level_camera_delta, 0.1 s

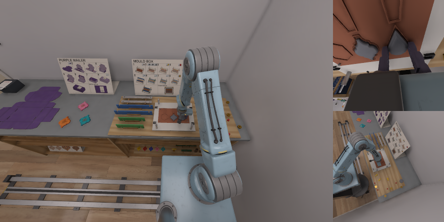R 105 705 463, 0 100 0, 100 0 -2, 38. Base. Head 1 54. Camera 742, 0 80 59, 100 0 0

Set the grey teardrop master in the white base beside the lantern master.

R500500500500500500510 B500500500
